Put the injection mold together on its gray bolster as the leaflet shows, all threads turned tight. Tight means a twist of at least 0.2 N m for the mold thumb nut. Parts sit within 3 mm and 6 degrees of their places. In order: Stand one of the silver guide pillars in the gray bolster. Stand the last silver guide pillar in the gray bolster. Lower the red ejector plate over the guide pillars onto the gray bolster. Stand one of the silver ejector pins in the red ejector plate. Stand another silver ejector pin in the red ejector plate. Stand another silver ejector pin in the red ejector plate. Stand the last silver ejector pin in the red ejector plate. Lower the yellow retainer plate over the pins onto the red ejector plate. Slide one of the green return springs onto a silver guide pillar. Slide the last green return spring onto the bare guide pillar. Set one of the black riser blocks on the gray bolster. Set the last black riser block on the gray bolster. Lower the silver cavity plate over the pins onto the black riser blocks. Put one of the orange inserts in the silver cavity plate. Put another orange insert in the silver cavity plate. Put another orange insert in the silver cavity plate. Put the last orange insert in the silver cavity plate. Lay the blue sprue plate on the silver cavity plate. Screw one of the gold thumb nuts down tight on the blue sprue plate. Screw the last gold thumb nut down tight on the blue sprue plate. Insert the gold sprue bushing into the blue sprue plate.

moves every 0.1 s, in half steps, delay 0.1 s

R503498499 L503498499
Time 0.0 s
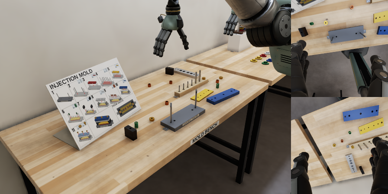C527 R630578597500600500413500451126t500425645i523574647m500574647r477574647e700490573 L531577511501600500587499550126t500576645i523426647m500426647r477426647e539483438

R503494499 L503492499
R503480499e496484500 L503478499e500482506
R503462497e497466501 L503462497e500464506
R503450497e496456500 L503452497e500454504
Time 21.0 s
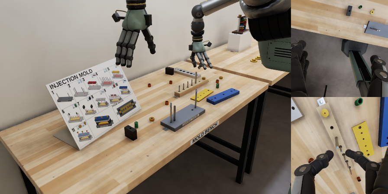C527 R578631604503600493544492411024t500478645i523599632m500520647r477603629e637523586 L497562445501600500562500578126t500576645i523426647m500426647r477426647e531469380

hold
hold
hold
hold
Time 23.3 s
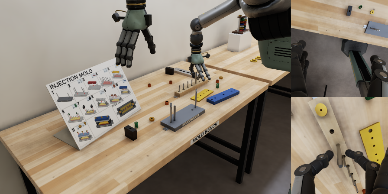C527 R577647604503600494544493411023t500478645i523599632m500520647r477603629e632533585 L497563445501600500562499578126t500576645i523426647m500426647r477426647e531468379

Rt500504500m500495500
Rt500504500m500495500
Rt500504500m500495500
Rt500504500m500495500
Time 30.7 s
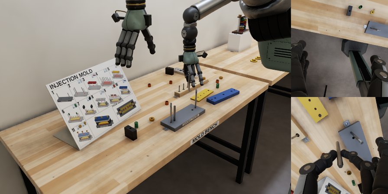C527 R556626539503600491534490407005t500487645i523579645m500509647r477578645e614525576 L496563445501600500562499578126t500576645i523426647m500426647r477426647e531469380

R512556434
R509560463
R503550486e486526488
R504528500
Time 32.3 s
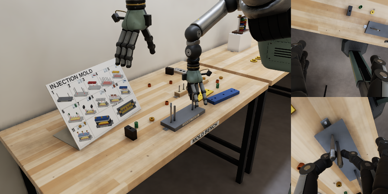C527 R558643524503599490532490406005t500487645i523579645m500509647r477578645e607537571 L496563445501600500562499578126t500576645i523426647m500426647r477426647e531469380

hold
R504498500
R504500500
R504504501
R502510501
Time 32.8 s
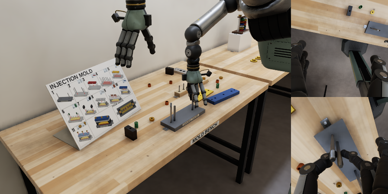C527 R558644524503599490532490406005t500487645i523579645m500509647r477578645e607537571 L496563445501600500562499578126t500576645i523426647m500426647r477426647e531469380

R503514499
R503512499
R503506499
hold
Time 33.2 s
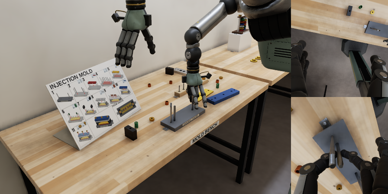C527 R558647524503599490532490406005t500487645i523579645m500509647r477578645e607539571 L496563445501600500562499578126t500576645i523426647m500426647r477426647e531469380

hold
hold
hold
hold
R504498501
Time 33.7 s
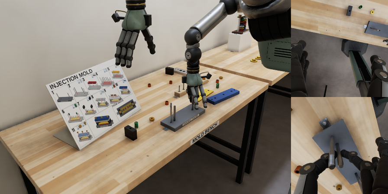C527 R558647523503599490532490406005t500487645i523579645m500509647r477578645e607539571 L496563445501600500562499578126t500576645i523426647m500426647r477426647e531469380

hold
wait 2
Rt500505498i500499500m500491496
Rt500492503i500498501m500509503r500499500
Rt500467507i500497501m500537506r500497501
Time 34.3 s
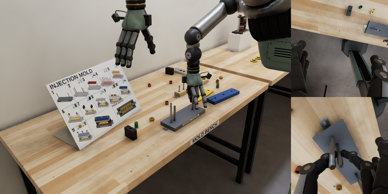C527 R558647524503599490532490406006t500486645i523578645m500510647r477578645e607539571 L496563445501600500562499578126t500576645i523426647m500426647r477426647e531469380

Rt500444502i500497501m500549504r500496501
Rt500447497i500497501m500550497
Rm500532495
Rt500482494m500520494
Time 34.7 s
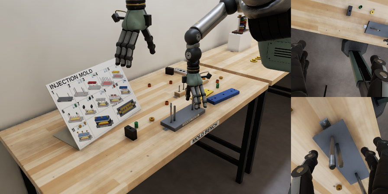C527 R558647524503599490532490406106t500437649i523575646m500560651r477574646e607539571 L496563445501600500562499578126t500576645i523426647m500426647r477426647e531469380

Rt500493497
Rt500495498
hold
hold
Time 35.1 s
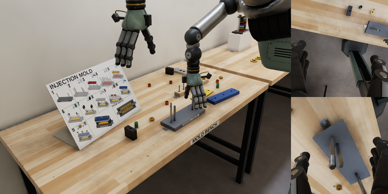C527 R558647524503599490532490406126t500426645i523574647m500574647r477574646e607539571 L496563445501600500562499578126t500576645i523426647m500426647r477426647e531469380

R504474501t500504500i500496500m500496500r500496500
R504448501t500508500i500493500m500493500r500493500
R504432501t500511500i500491500m500490500r500490500
R505424498t500511500i500490500m500490500r500490500
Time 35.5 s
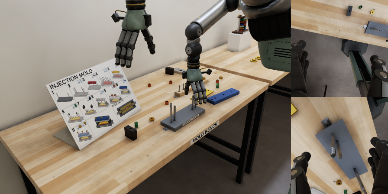C527 R558639524502599490532490406120t500430645i523568647m500568647r477568647e608536572 L496563445501600500562499578126t500576645i523426647m500426647r477426647e531469380

R503408499t500509500i500490500m500490500r500490500
R504396501t500507500i500489500m500490500r500490500e506420500
R504390501t500506500i500489500m500489500r500489500e507400494
R504390500t500506500i500489500m500488500r500489500e511402489
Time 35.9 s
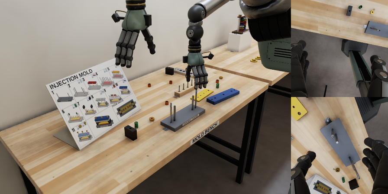C527 R558619524502599490532490406097t500441646i523555647m500556647r477555647e610523574 L496563445501600500562499578126t500576645i523426647m500426647r477426647e531469380

R504390500501500498500t500506500i500489500m500488500r500489500e514408486
R504394501t500507499i500489500m500488500r500489500e517420485
R504412501t500508499i500489500m500489500r500488500e517434485
R503438499500500500500t500509500i500488500m500489500r500488500e514446486
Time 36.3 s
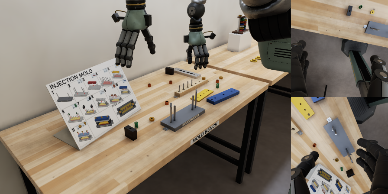C527 R558595524502599490532490406076t500447645i523542647m500541647r477542647e614503571 L496563445501600500562499578126t500576645i523426647m500426647r477426647e531469380

R503466499t500510500i500495500m500495500r500495500e506468490
Rt500510500i500495500m500495500r500495500
Rt500510500i500496500m500496500
Rt500510500m500497500r500497500
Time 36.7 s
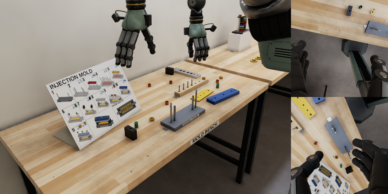C527 R558589523502599490532490406058t500458645i523534647m500533647r477534647e616495569 L496563445501600500562499578126t500576645i523426647m500426647r477426647e531469380

Rt500502500
Rt500505499i500496499m500496499r500496499
Rt500502500i500499500m500499500r500499500 B501500503
Rr500499500 B506501512
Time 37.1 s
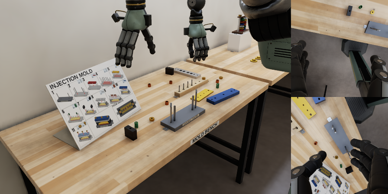C527 R558589523503599490532490406048t500464645i523530647m500530646r477530646e616495569 L496563445501600500562499578126t500576645i523426647m500426647r477426647e531469380

Rt500505500i500499500m500499500r500498500 B512502524
Rt500503500i500501500m500501500r500501500 B518504536
Rt500502500r500501500 B523505546
Ri500501500 B529506556
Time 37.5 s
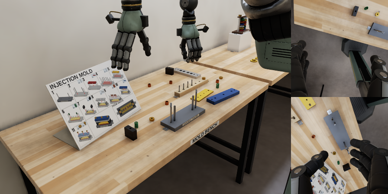C527 R547589520503599490540490409045t500467645i523530647m500530647r477530647e603495570 L492562436501600500555500583126t500576645i523426647m500426647r477426647e531469375

B532507563
B535508570
B536508574
B536508575
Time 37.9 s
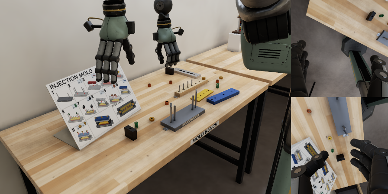C527 R520589506505599491557490419046t500467645i523531647m500531647r477531647e567495567 L483563413501600500538499593126t500576645i523426647m500426647r477426647e534469362

B536509575
B535508572
B534508568
R504498501 B531507562
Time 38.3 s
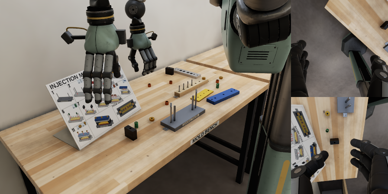C527 R494589484507599493574490434046t500467645i523531647m500531647r477531647e526495555 L479563385501600501516499599126t500576645i523426647m500426647r477426647e540469347

B526506554
B521504544
B516503532
B510501520
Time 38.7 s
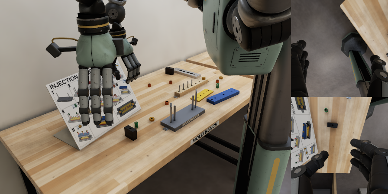C527 R479589466508599494584490446046t500467645i523531647m500531647r477531647e498495540 L480563366501600501500499600126t500576645i523426647m500426647r477426647e547469337

hold
hold
hold
hold
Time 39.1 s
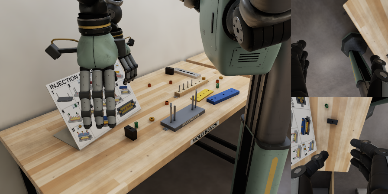C527 R478589464508599494585490448046t500467645i523531647m500531647r477531647e493495536 L481563364501600501498499600126t500576645i523426647m500426647r477426647e549469336

hold
hold
hold
hold
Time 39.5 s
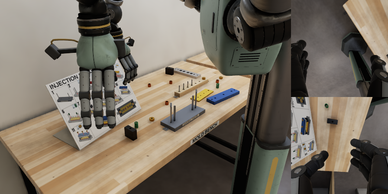C527 R478589464508599494585490448046t500467645i523531647m500531647r477531647e493495536 L480563364501600501498499600126t500576645i523426647m500426647r477426647e549469336

hold
R508506529
R511516558500502500500
R513526585500504500500
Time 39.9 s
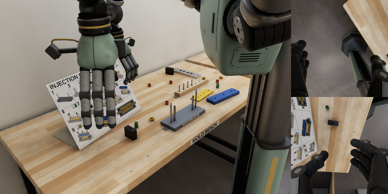C527 R479590468508600494585490448046t500467645i523531647m500531647r477531647e493495538 L480563364501600501498499600126t500576645i523426647m500426647r477426647e549469336

R514530598501506503500
R516532606e536518581
R518532604502504501500
R518532604502504501500
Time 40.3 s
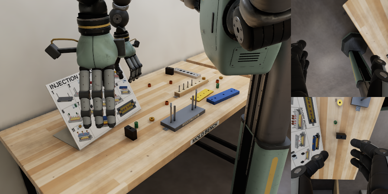C527 R482597489507600494583491445046t500467645i523531647m500531647r477531647e500500556 L480563364501600501498499600126t500576645i523426647m500426647r477426647e549469336

R517530602502504501500
R516532604502506501500
R516532606502506501500e564528571
R516532606501504503500e569526564
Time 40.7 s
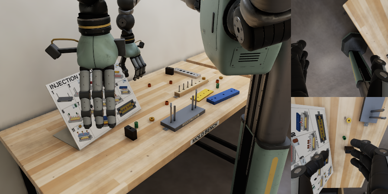C527 R485605512506600495581492441046t500467645i523531647m500531647r477531647e512507574 L480563364501600501498499600126t500576645i523426647m500426647r477426647e549469336

R516530604501504503500
R517532602502504501500
R515532603502504501500
R510534603504506501500
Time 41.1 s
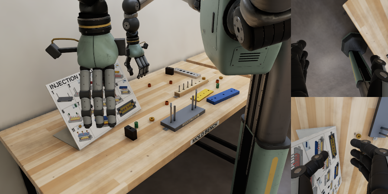C527 R489612535505600495579493439046t500467645i523531647m500531647r477531647e529514588 L480563364501600501498499600126t500576645i523426647m500426647r477426647e549469336

R504534601504506501500
R493536598502506501500
R480536598501506503500
R465536592503506503500
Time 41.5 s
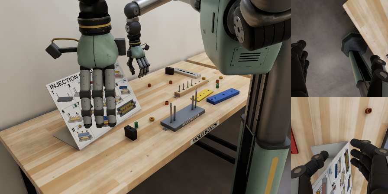C527 R489620558505600496576494435046t500467645i523531647m500531647r477531647e543523595 L480563364501600501498499600126t500576645i523426647m500426647r477426647e548469336

R451538584
R435538571501504503500e458508487
R422536559501506503500
R413536549504506501500
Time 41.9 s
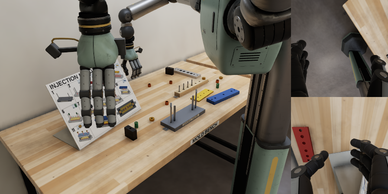C527 R477629576503600497574495432046t500467645i523531647m500531647r477531647e541525594 L480562365501600500498500600126t500576645i523426647m500426647r477426647e548469336

R406534540503506503500e414518457
R409540534501506503500
R416550533501504503500
R423562529501504503500
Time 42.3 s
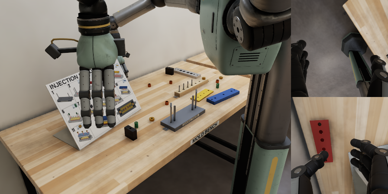C527 R457639586503600497571496430046t500467645i523531647m500531647r477531647e523529586 L480563364501600500498500600126t500576645i523426647m500426647r477426647e548469336

R438572525501504503500
R464568514
R490556504
R502530501
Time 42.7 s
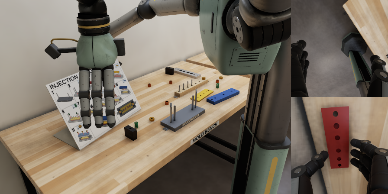C527 R445654590502600498570497429046t500467645i523531647m500531647r477531647e507541571 L480563364501600500498500600126t500576645i523426647m500426647r477426647e549469336

hold
hold
hold
hold
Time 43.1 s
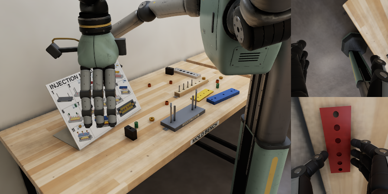C527 R446656591501600498570498428046t500467645i523531647m500531647r477531647e506544570 L481563364501600501498500600126t500576645i523426647m500426647r477426647e549469336

hold
hold
R501496496
hold
hold
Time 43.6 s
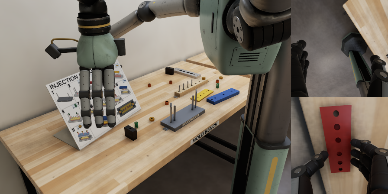C527 R445656590501600498570498428046t500467645i523531647m500531647r477531647e506544570 L480563364501600500498500600126t500576645i523426647m500426647r477426647e549469336

hold
R510504502502502501500
R515508506
R512512507500502500500
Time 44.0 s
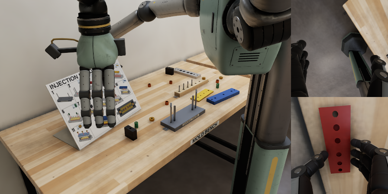C527 R446657591501600499569498428046t500467645i523531647m500531647r477531647e506544570 L480563364501600501498499600126t500576645i523426647m500426647r477426647e549469336

R506512502
R503506499
hold
R503500497t500502500i500498500m500498500r500498500
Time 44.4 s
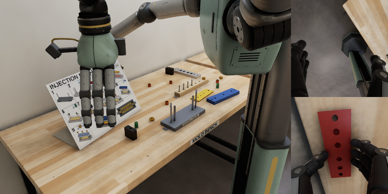C527 R447659591501600499569498427045t500468645i523531647m500531647r477531647e506545570 L480563364501600501498499600126t500576645i523426647m500426647r477426647e549469336

Rt500505500i500495500m500495500r500495500
Ri500495500
Rt500505500i500495500m500495500r500495500
Rt500505500i500495500m500495500r500495500
Rt500505500i500495500m500495500r500499500
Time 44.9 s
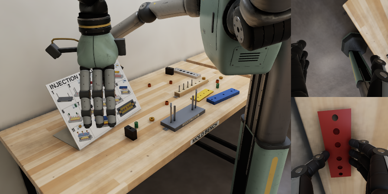C527 R447659591501600499569499427038t500470645i523527647m500526647r477526647e506545570 L480563364501600501498499600126t500576645i523426647m500426647r477426647e549469336

Rt500505500i500499500m500500499
Rt500505499i500497499m500497499r500497499
Rt500514496i500492498m500492498r500492498
Rt500522491i500487496m500487496r500487496
Rt500525490i500485496m500486496r500485496
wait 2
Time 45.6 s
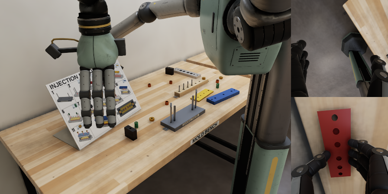C527 R447659591501600499569498427036t500472645i523526647m500526647r477526647e506545570 L480563364501600501498499600126t500576645i523426647m500426647r477426647e549469336

R504478500
R504448500
R502416501
R503396499
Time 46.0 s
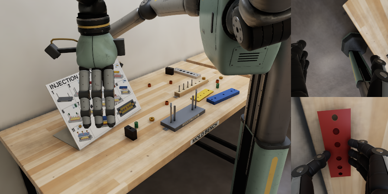C527 R447652591501600499569498427036t500472645i523526647m500526647r477526647e508542573 L480563365501600500498500600126t500576645i523426647m500426647r477426647e549469336

R503388499
R503390497e512438513
R503392497
R503392497
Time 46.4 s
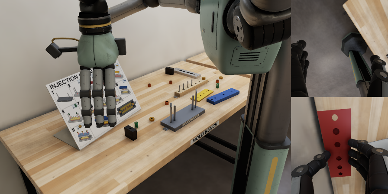C527 R447628591501600498569498427036t500472645i523526647m500526647r477526647e513528579 L480562365501600500498500600126t500576645i523426647m500426647r477426647e549468336

R504394491501498498500
R503392482501496498500
R506396470500492500500
R505402455502488501500e506446491
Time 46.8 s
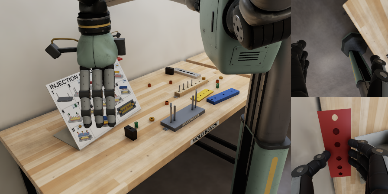C527 R447606589501600499570498429036t500472645i523525647m500526647r477526647e517517581 L480563365501600500498500600126t500576645i523426647m500426647r477426647e548468336

R508416438502484501500e502442486
R508432421500480500500e499448482
R511456408501478498500e494462483
R513476399501474498500e490476483
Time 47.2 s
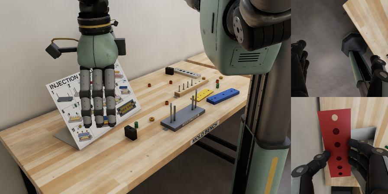C527 R448589574501600499579499439036t500472645i523525647m500526647r477526647e519506579 L480563364501600500498500600126t500576645i523426647m500426647r477426647e549469336

R518486397500472500500e490472481
R526490398498472499500e494472483
R536488400498472499500e494482487
R545490404500474500500e496488490
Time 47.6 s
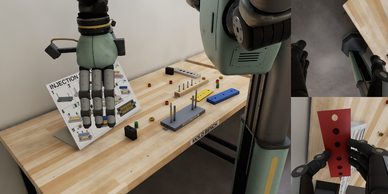C527 R451587551502600500590498457036t500472645i523525647m500526647r477526647e518500576 L480563364501600500498500600126t500576645i523426647m500426647r477426647e549469336

R551490406500472500500e496486490
R556490410498472499500e494484487
R559490414498474499500e497470481
R562490417500474500500e496468479
